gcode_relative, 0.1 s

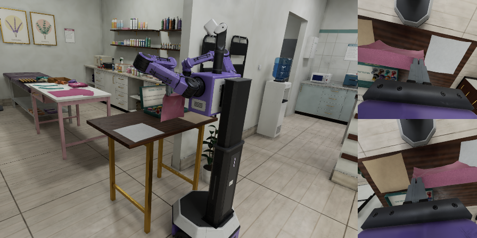R 356 -60 265, 0 0 -100, 0 100 0, 2. L 357 122 265, 0 0 -100, 0 100 0, 2. Base. Camera -735 1213 579, 63 -71 -31, -73 -68 7

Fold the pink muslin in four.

T1 G91 G1 X0.0 Y0.0 Z0.0 A0.0 B0.0 C0.0 S4.0
T2 G91 G1 X0.0 Y0.0 Z0.0 A0.0 B0.0 C0.0 S0.0
